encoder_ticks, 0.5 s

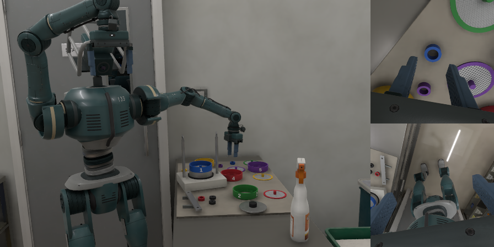R joints 156 8 -129 63 -24 106 -140, 408 -84 572, 0 0 -100, 0 -100 0, 110. L joints 83 119 -119 59 114 -67 21, 8 749 69, 0 -7 -100, 100 -5 0, 43. Torso joints 490. Base. Camera 1465 -500 601, -83 53 -18, 55 84 -3
3826,2144,579,2763,1770,3257,455,110,2996,3400,699,2721,3343,1288,2282,43,490,0,0,2048

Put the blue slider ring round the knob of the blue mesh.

3826,2143,579,2762,1770,3257,455,110,3043,3382,629,2697,3354,1318,2272,43,489,0,0,2048
